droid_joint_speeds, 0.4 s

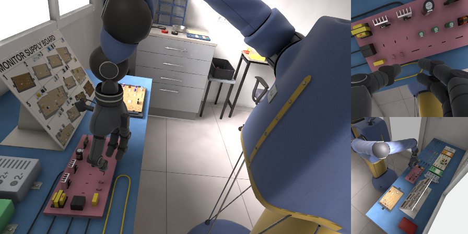R joints 119 4 -110 113 -63 19 -59, 579 155 96, 0 0 -100, -21 -98 0, 28, tips 0 -26 177, 15 24 178, -15 24 178. Torso joints 578. Camera 427 577 531, 0 -84 -53, -98 -11 17

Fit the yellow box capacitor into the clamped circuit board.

[-0.07, -0.30, 0.02, -0.27, 0.00, 0.02, 0.01, 0.82, 0.000, 0.000, 0.000, 0.000, 0.000, 0.000, 0.000, 0.000, 0.000, -0.005]
